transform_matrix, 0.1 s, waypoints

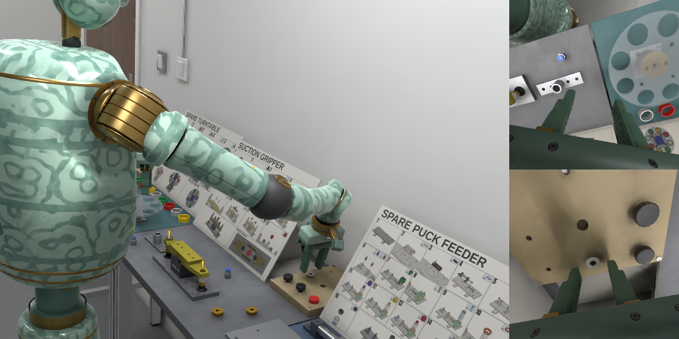R 571 -247 53, 4 25 -97, -98 18 0, 37. L 387 250 147, 0 0 -100, 63 78 0, 52. Base. Camera -520 -1181 741, 65 70 -30, 75 -66 7
right matrix: -0.172 -0.984 0.042 0.571 -0.953 0.177 0.246 -0.247 -0.249 0.002 -0.968 0.053; gripper: 0.037
left matrix: -0.777 0.629 0.003 0.387 0.629 0.777 0.001 0.250 -0.001 0.003 -1.000 0.147; gripper: 0.052
base: 0.000 0.000 0.000

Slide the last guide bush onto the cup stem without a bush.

right matrix: -0.185 -0.982 0.046 0.571 -0.952 0.190 0.241 -0.247 -0.246 0.001 -0.969 0.047
left matrix: -0.769 0.639 -0.001 0.387 0.639 0.769 0.004 0.250 0.003 0.002 -1.000 0.147
